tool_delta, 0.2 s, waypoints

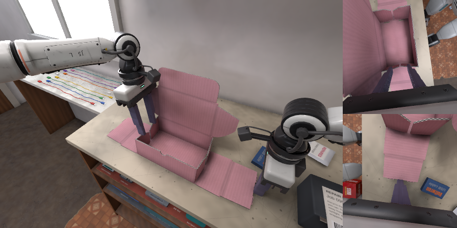R 242 453 212, 4 100 -2, 49 0 87, 0. L -82 389 401, 13 99 -6, -49 1 -87, 51. Base. Camera 469, 0 64 76, 100 0 0

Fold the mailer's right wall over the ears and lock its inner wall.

R507503489500501500501 L498501514498500500501 B500500500
